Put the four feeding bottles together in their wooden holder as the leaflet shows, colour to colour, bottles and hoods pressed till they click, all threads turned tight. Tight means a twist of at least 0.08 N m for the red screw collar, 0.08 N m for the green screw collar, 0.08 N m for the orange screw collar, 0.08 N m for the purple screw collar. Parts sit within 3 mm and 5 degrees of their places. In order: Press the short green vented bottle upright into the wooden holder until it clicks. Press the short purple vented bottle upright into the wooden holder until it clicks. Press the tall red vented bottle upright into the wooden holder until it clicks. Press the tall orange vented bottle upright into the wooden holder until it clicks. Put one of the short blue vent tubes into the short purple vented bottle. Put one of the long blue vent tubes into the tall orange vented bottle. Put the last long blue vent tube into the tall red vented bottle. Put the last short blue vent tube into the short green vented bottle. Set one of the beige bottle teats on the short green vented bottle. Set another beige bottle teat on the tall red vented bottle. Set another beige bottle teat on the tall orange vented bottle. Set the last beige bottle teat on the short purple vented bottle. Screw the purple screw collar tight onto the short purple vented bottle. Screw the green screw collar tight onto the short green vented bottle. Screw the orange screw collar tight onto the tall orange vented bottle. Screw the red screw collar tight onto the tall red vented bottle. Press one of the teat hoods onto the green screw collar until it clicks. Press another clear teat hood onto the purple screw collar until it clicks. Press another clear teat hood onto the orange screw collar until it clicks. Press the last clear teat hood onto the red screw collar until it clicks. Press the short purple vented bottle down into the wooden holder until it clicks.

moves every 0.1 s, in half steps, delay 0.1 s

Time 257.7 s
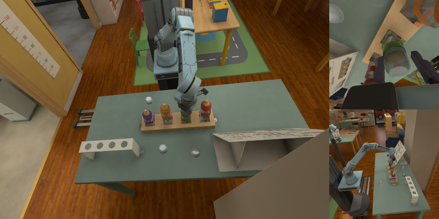C555 R503671359499600500428499569055e502597438

R496422487497496504500
R483418474493490507500
R460452453491488506500
R442500433491488506500
R438544423490488508500
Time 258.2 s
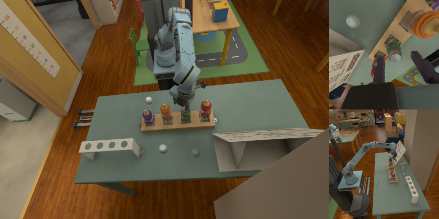C555 R496655349495600494423500563055e497600434

R441564429490488508500
R445574436490488508500
R449578439489488506500
R452582442489486506500
R452584444488488508500
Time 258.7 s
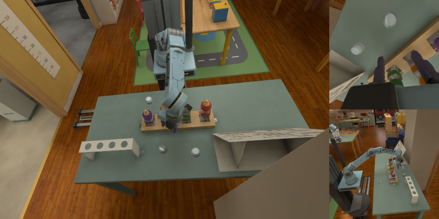C555 R481675331489598484415499553055e490615421

R464570454491490506500
R474552468493492505500
R485530483
hold
hold
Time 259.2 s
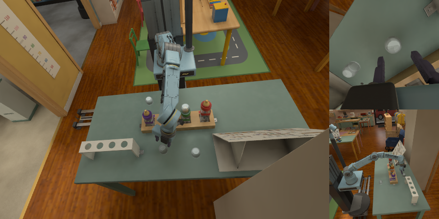C555 R475686324486597478412498548055e486624416

hold
R496534491498500500500
R491562482
R491566482
R492548488
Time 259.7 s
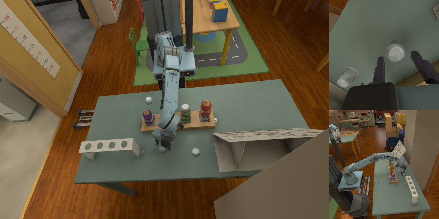C555 R473696321486597478413499548055e485631413

R493530496
R492518498
hold
R500500500
R500500500500500500483
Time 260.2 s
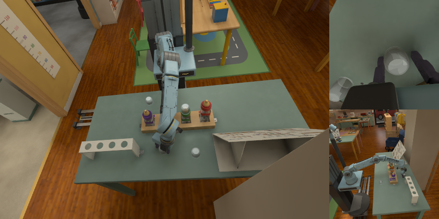C555 R472701321487596477412499548055e484634412

hold
hold
hold
hold
hold
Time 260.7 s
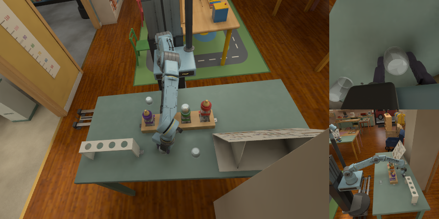C555 R472701321487596477412499548045e484634412

R500500500500500500490
hold
hold
hold
hold
R500478502
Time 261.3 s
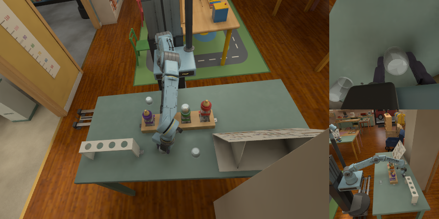C555 R472701321487596477412499548044e484634412

R499452504
R493424515
R486414530
R481410543
R478416551
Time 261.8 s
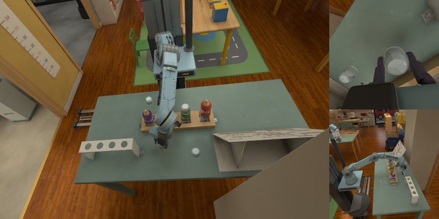C555 R470683325487596477413499548044e484618418

R472420560
R471424566
R468428569
R465436573
R462448580
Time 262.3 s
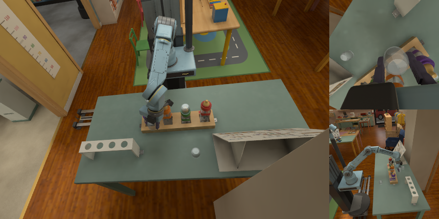C555 R463664340487596477413499548044e482599431

R464464581
R472492562
R479514543
R490518520
hold
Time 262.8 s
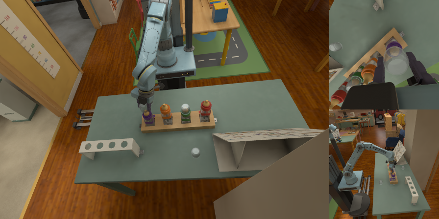C555 R454658359487596477412499548044e479584446

hold
R500500500
R500502500
R500516500
R500530498
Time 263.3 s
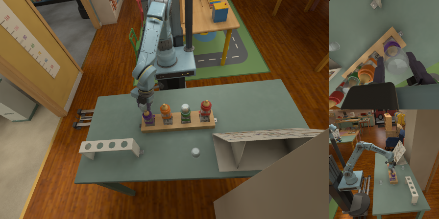C555 R454659360487596477412499548044e479584447

R500536498
R500536500
R500530500
R500522500e506508491
R500514500e507504495
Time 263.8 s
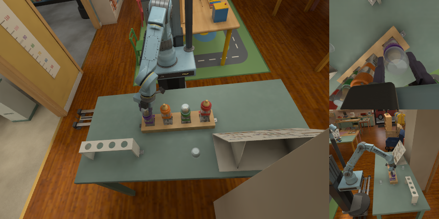C555 R454668359487597478413499548044e480587444

R500512500e503504496
R502516500500500498500e499504494
R502522500501500496500
R504532501503500495500
R504540503504502493500
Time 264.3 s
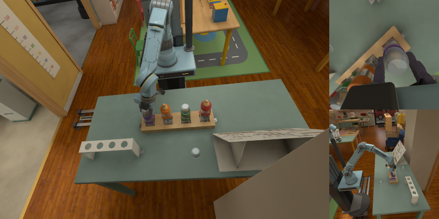C555 R454670359487596477412500548044e480587443

R504540503
R504540503
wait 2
R502522500501500496500
R500506500500500498500
R500498500
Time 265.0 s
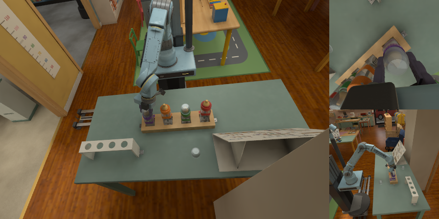C555 R454670359487596477412499548044e480587443

R500494500
hold
R500492500
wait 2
R502498500
R502512500500500500500
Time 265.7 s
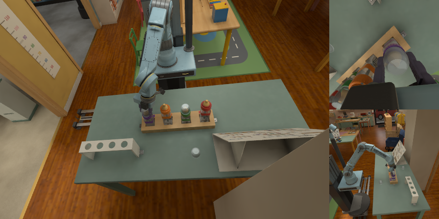C555 R454669359487596477412500548044e480587443

hold
R502506500500500500510
hold
hold
hold
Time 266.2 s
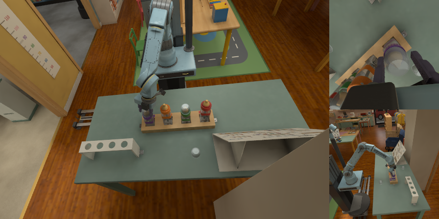C555 R454671359487596477412500548055e480587443

hold
hold
R504478501
R507454504
R507438514502500498500
R500440529507500495500
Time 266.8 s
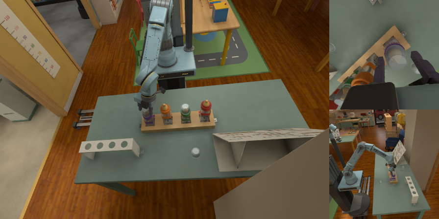C555 R455666360487596477412500548055e481586445

R493468556509500494500
R490504582511500494500
R488534589511500494500
R487552585511500494500
R488564581514500493500
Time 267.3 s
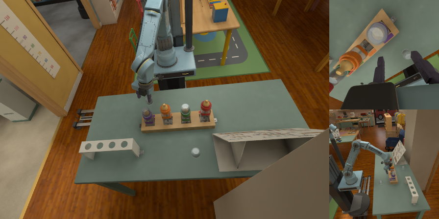C555 R453663379492599486413500548055e477577457

R491566576514500493500
R490572571513500494500
R492572564511500494500
R493564546509500496500
R496548530507500497500
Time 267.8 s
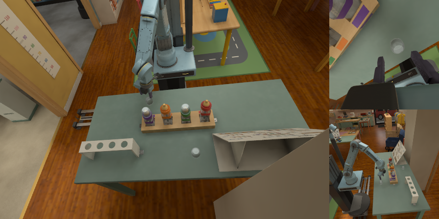C555 R450682398499600498413500548055e473578456

R499526514505500497500
hold
hold
hold
R500532500500500502500
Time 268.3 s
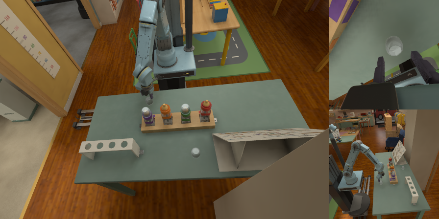C555 R450687400501600500413500548055e473579454

R500562502
R498564502502500502500
R496546501
R498532502
R496518501
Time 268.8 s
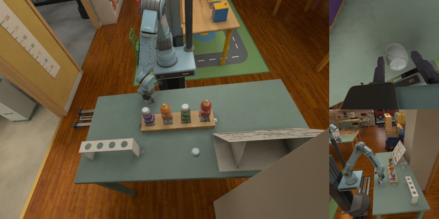C555 R449700401499600501412499548055e471585446

hold
hold
R500500500500500500483
hold
hold
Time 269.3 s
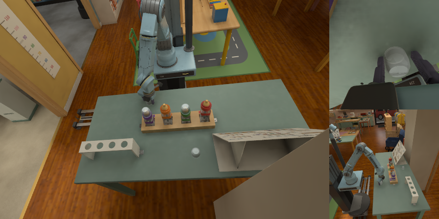C555 R449701401499600501412499548048e471585445

hold
hold
hold
R500500500500500500490
hold
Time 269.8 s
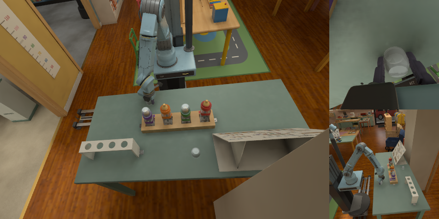C555 R449701401499600501412499548044e471585445

hold
hold
hold
R500476500
R502450498
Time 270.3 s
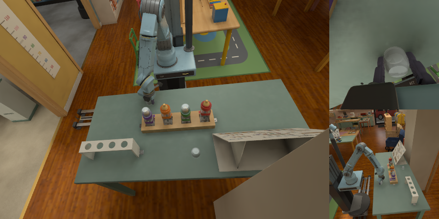C555 R449701401499600501412499548044e471585445

R511426488
R520414473
R528412463
R533414458
R536416450
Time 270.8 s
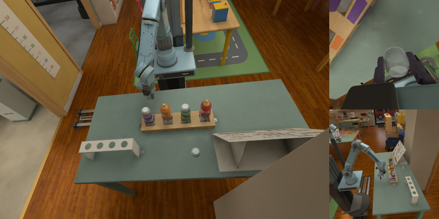C555 R455676393499600501413499549044e476577456

R539422447
R542422441
R543428439
R545432436
R550436432
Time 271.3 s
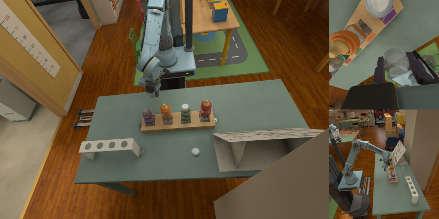C555 R466655378499600501413498549044e480579454

R553446429
R550462430
R540490441
R531512457498498498500
R517516477
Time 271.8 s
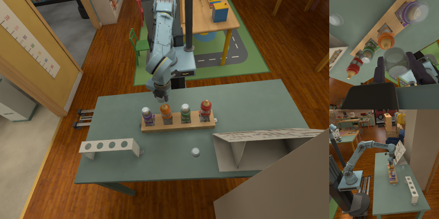C555 R478648361499600501412499548044e485588442

hold
hold
R498516500500502500500
R498534498502502500500
R498540498
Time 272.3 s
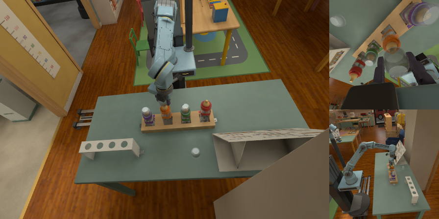C555 R479651360499600500413499549044e485589441

R498536500e511508494
R500528500e511506496
R502522500e505504497
R498516500e500504498
R498512500e500502498
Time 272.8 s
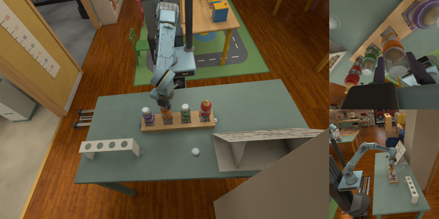C555 R479660360499600501413499549044e487591439

R500516500e498502498
R500522500500500498500e499504496
R502532500
R502540500503500496500
R502542500
